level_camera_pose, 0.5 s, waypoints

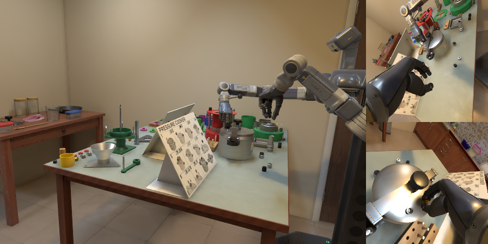R 273 322 1436, 0 100 0, 5 0 -100, 10, tips 15 34 124, 24 58 126, 6 59 125, -10 40 60, -21 40 54. L 380 181 1038, -1 100 0, 32 0 -95, 21, tips 15 -29 124, 24 -65 125, 6 -65 126, -10 -40 66, -22 -39 60. Base. Camera 493, 1 21 98, 100 -4 0
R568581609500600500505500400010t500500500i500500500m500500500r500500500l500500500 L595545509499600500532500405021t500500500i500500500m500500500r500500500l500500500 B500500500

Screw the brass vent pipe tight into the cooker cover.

R568581609500600500502500400000t501521492i498488495m500488494r500501497l500501497 L595545510499600500532500405021
